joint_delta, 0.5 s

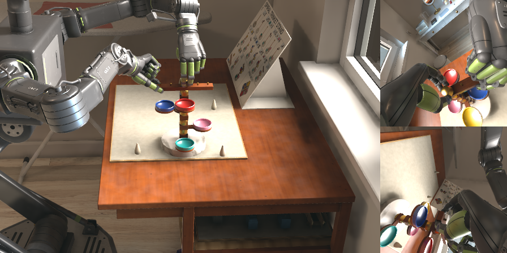R joints 107 47 -94 132 69 -40 -17, 423 -18 217, 73 16 -67, -21 98 1, 9, tips 17 31 124, 17 64 125, 7 45 62, -11 43 56, -22 42 51. L joints 101 26 -81 84 108 -69 -15, 499 -3 235, 1 0 -100, -25 97 0, 15, tips 16 -32 124, 23 -64 125, 6 -61 124, -10 -43 56, -22 -42 51. Torso joints 294. Base. Camera 609 -1557 982, -5 86 -50, 100 7 2

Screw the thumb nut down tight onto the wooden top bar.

R499501500500499502499491t502520493i502479492m500500500r500500500l501500500 L474464539419563419317485t497472488i498519493m500510496r500500500l501501500 B500500500
